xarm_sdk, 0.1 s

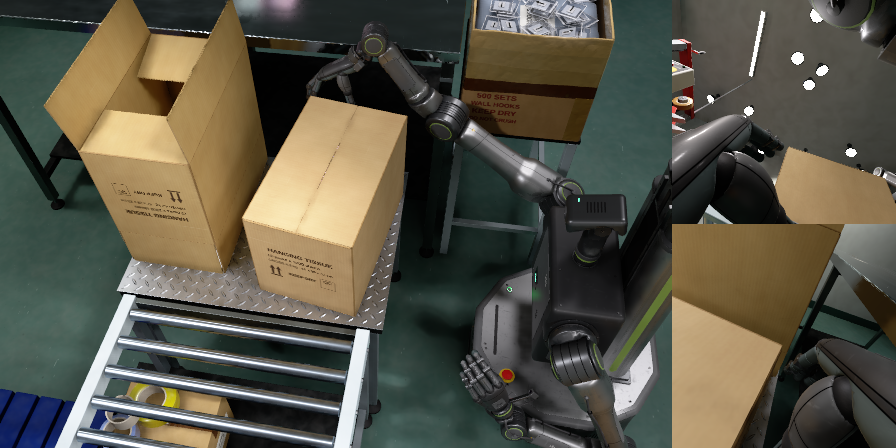R 802 -316 876, 2 26 -96, 99 -15 -2, 114, tips 18 -13 147, 25 124 148, 5 125 149, -15 125 145, -33 123 122. L 306 242 519, 63 -69 35, -10 -52 -85, 114, tips 18 13 147, 25 -124 148, 5 -124 149, -15 -125 145, -33 -123 122. Camera 463 1088 2172, 15 -59 -79, -98 -19 -4
right.set_servo_cartesian([801.9, -315.5, 875.6, -178.7, -15.3, 80.9])
right.set_gripper_position(850)
right.move_thumb(17.8, -12.7, 147.0)
right.move_index(25.1, 124.1, 148.4)
right.move_middle(4.7, 124.7, 149.1)
right.move_ring(-14.9, 125.1, 144.7)
right.move_little(-33.4, 123.0, 122.4)
left.set_servo_cartesian([305.8, 242.4, 518.9, -67.7, -23.2, -146.9])
left.set_gripper_position(850)
left.move_thumb(18.1, 12.6, 147.0)
left.move_index(25.1, -124.4, 148.3)
left.move_middle(4.8, -124.5, 149.1)
left.move_ring(-14.9, -125.1, 144.7)
left.move_little(-33.3, -123.0, 122.4)

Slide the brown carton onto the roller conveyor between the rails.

right.set_servo_cartesian([803.2, -314.4, 873.7, -178.7, -15.4, 80.8])
left.set_servo_cartesian([305.8, 242.5, 518.8, -67.7, -23.1, -146.9])
